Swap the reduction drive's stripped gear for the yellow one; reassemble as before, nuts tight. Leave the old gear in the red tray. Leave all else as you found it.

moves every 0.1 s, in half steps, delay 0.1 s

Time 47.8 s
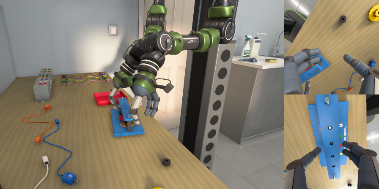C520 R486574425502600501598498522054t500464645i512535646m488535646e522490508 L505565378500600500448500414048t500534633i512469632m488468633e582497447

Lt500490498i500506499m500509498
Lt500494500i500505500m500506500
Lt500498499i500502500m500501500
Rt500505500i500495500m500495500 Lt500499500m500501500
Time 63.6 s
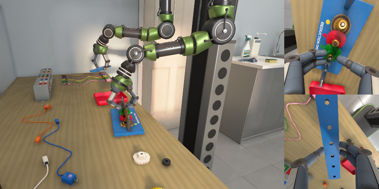C520 R437556542502600500596498471033t500475645i512525646m488525646e540497543 L485579429508600504410509458020t500519629i512482631m488482631e579497441

Li500505500m500505500
Lt500495500i500505500m500505500
L502498501t500495500i500505500m500505500
Lt500495500i500505500m500505500
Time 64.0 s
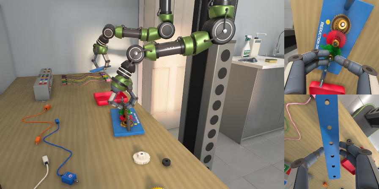C520 R437556542502600500596498471033t500475645i512525646m488525646e540497543 L485579429508600504410509458008t500513629i512488631m488488631e579497441

Lt500500501i500505500m500502500
Lt500499499i500501499m500501499
L502496501t500498498i500501498
L502484501
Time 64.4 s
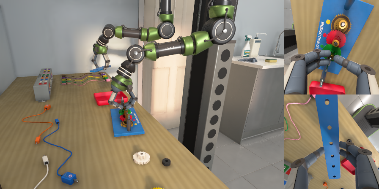C520 R437556542502600500596498471033t500475645i512525646m488525646e540497543 L485579429508600504410509458006t500513630i512490631m488490631e579497441

L502468501
L502452505500502500500t500499499
L499446511
L496456533500504500500
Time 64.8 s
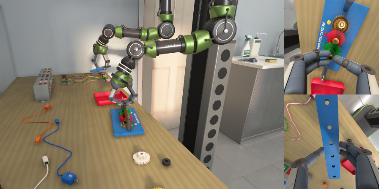C520 R437556542502600500596498471033t500475645i512525646m488525646e540497543 L485573430508600503409509459006t500512629i512489630m488489630e581497441

L490474550
L489500552500504500500
L493520539
L497524521
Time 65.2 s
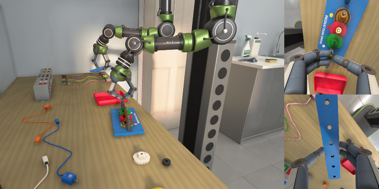C520 R437556542502600500596498471033t500475645i512525646m488525646e540497543 L483571436508600503409509460006t500512629i512489630m488489630e580497441

hold
Rt500518495i500480493m500482494 L503506503
hold
Lt500498499
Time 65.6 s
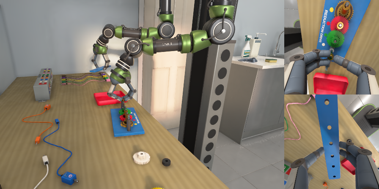C520 R437556542502600500596498471033t500474645i512525646m488525646e540497543 L483573438508600503408509461006t500512629i512489630m488489630e579497441

hold
Rt500520494i500482494
L502502501502500496500m500501499
L502506501503500493500
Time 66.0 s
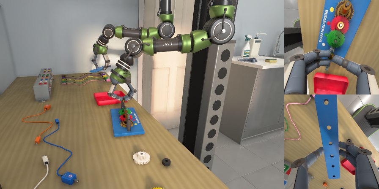C520 R437556542502600500596498471033t500473645i512524646m488524646e540497543 L483573438508600503408509461004t500511628i512489630m488489630e579497441

L502512501504500491500
L503516499
L503526499m500501500
L500534500
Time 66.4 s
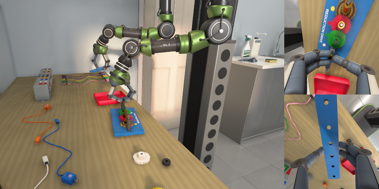C520 R437556542502600500596498471033t500473645i512524646m488524646e540497543 L483576438512599505409513461004t500511628i512489630m488489630e576497441

L502536501
L502532501
L503520499
hold
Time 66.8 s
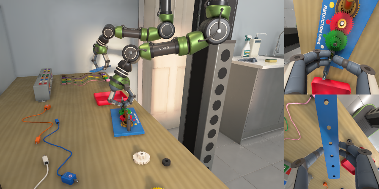C520 R437556542502600500596498471033t500473645i512524646m488524646e540497543 L483581438513599505409514461004t500511628i512490630m488490630e574497441

L503504499
hold
Li500502500
hold
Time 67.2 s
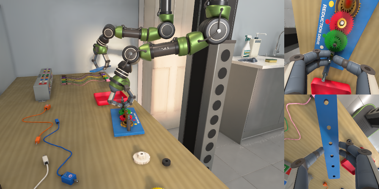C520 R437556542502600499596498471033t500473645i512524646m488524646e540497543 L483581438512599505409513461004t500511628i512489630m488490630e574497441

Li500501500
L504502500500498500500
L504500500t500501500i500499500m500499500
L504486500t500503500i500498500m500498500
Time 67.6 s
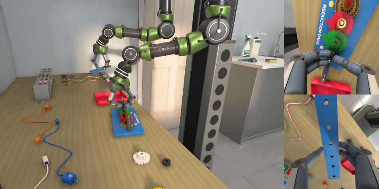C520 R437556542502600500596498471033t500473645i512524646m488524646e539497543 L483581438512599505409513461005t500511628i512489630m488490630e574497441

L503470499500500500500t500504500i500496500m500496500
L503448493t500505500i500495500m500495500
L506436483498500504500t500508501i500491500m500491500
L511452461497498505500t500507501
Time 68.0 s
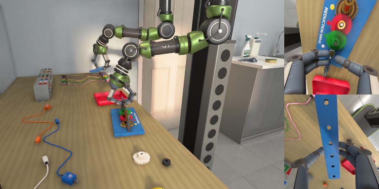C520 R437556542502600500596498471033t500473645i512524646m488524646e540497543 L483575437512599505409513461016t500517628i512484630m488484630e577497441

L517480444496496509500t500505501
L513518449t500503501
L510546465
L505556485
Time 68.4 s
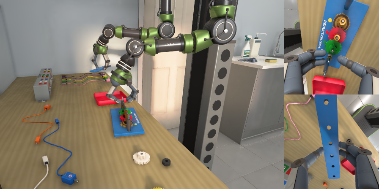C520 R438556542502600499596498471033t500473645i512524646m488524646e540497543 L485575430508600504409509459026t500522629i512479630m488479630e580497441

L503548495
L503532499
hold
hold
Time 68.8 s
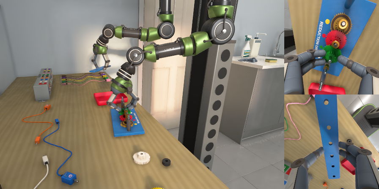C520 R437556542502600500596498471033t500473645i512524646m488524646e540497543 L485581429508600504409509459026t500522629i512479630m488479630e578497441

hold
hold
hold
hold
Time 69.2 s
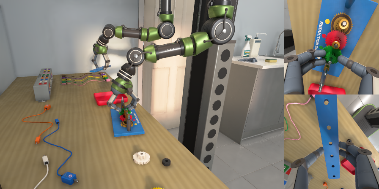C520 R437556542502600500596498471033t500473645i512524646m488524646e540497543 L485582429508600504409509459026t500522629i512479630m488479630e578497441

Lt500495500i500505500m500505500
hold
Rt500521493i500483494m500484495 Lt500495500
Lt500495500i500505500m500505500
Lt500495500i500505500
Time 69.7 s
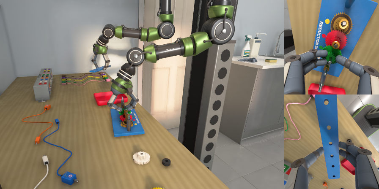C520 R437556542502600500596498471033t500474645i512524646m488524646e540497543 L485582429508600504409509459016t500517629i512484630m488484630e578497441

Lt500500501m500502500
Lt500499499i500500499
Lt500497497i500502498m500502498
Lt500494496i500503498m500504498
hold
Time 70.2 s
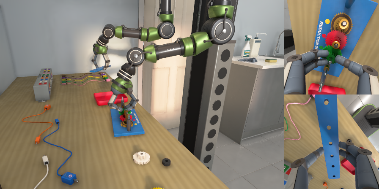C520 R437556542502600500596498471033t500474645i512524646m488524646e540497543 L485582429508600504409509459014t500516629i512485630m488485631e578497441

L502490501
L502474501i500504498
L502456501t500496498
L503442499
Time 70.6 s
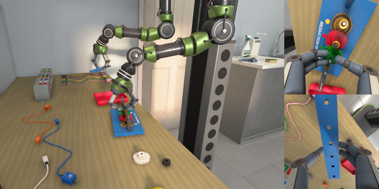C520 R437556542502600500596498471033t500474645i512524646m488524646e540497543 L485580429508600504409509459013t500515628i512485630m488485630e579497441

L502434496
L501430494500498500500
L500436476500494500500
L499452449500486500500
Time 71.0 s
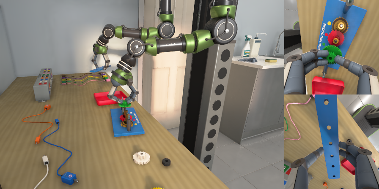C520 R437556542502600500596498471033t500474645i512524646m488524646e540497543 L485571429508600503409509459013t500515628i512485630m488485630e581497441

L497470411500476500500
L497484373500468500500
L496492348500460500500
L496496333500458500500
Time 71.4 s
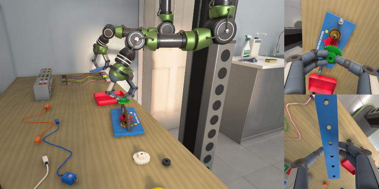C520 R437556542502600499596498471033t500474645i512524646m488524646e539497543 L484565415507600505415509447013t500515628i512485630m488485630e577497442

L495498330498456499500
L497498331498456499500
L499506350497460501500
L500518377497468501500
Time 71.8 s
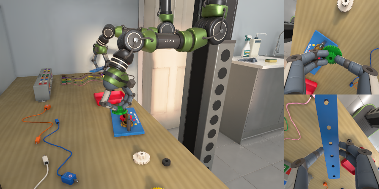C520 R437556542502600499596498471033t500474645i512524646m488524646e540497543 L483565389506600507430509429013t500515628i512485630m488485630e567497436

L500536414497478501500
L501550450
L502562477498494499500
L502566490t500497499m500505497
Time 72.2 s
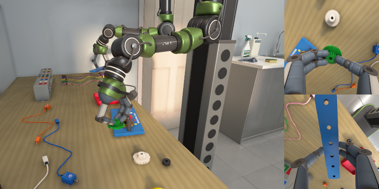C520 R437556542502600500596498471033t500474645i512524646m488524646e540497543 L483571375505600507439509421013t500515628i512485630m488485630e561496432

L502566496
L500562500
L502548501
L504530502
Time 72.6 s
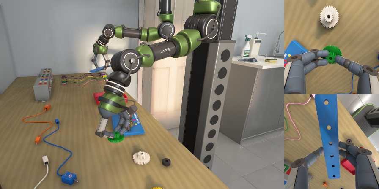C520 R437556542502600500596498471033t500474645i512524646m488524646e540497543 L483581374506600507440509421013t500515629i512485630m488485630e558495430

L502512501
hold
hold
hold
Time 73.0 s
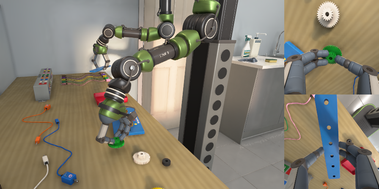C520 R437556542502600500596498471033t500474645i512524646m488524646e540497543 L483584374505600507440509421013t500515629i512485630m488485630e557495429

L502508501
L502518501503500499500
L502526501
L502528501503500499500
L502526501503500499500
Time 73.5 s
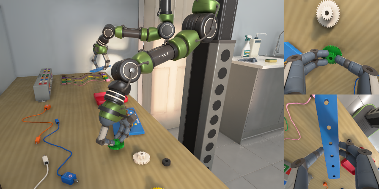C520 R437556542502600500596498471033t500474645i512524646m488524646e540497543 L483587374506600508440510421013t500515629i512485630m488485630e556494428

L502522501
hold
hold
hold
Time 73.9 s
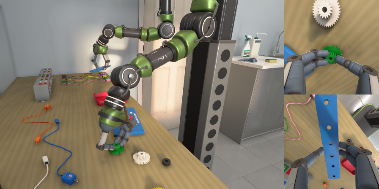C520 R437556542502600500596498471033t500474645i512524646m488524646e540497543 L483590374506599509440511421013t500515629i512485630m488485630e554494427

L502500501
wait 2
L502498501500498500500t500497499i500503498m500504498
L502494501t500499500i500501500m500501500
L502478501t500501500i500499500m500499500
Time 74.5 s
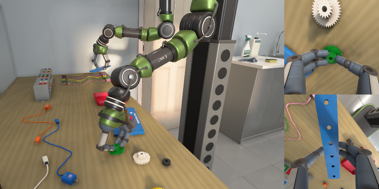C520 R437556542502600500596498471033t500474645i512524646m488524646e540497543 L483590374506599509440511421013t500515629i512485630m488485630e554494427

Rt500522492i500484495m500485496 L502454501500502500500t500502500i500498500m500498500
L503414508t500503500i500496500m500496500
L503384521500506500500t500503500
L507390561499516502500t500503500
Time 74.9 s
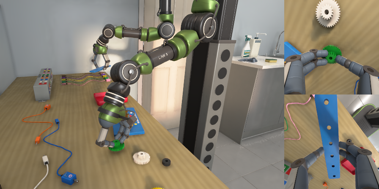C520 R437556542502600500596498471033t500474645i512525646m488525646e540497543 L483582375506599509440511421018t500518629i512482630m488482630e558495430

L513416605499526502500
L516454646499536502500
L517478667500540500500t500501500
L519492674500542500500
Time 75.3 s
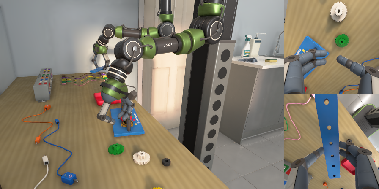C520 R437556542502600500596498471033t500474645i512525646m488525646e540497543 L484570390506600507429509430022t500520629i512481630m488481631e570497439

L519498663500540500500
L515500635499534502500
L511502600499526502500
L507502561
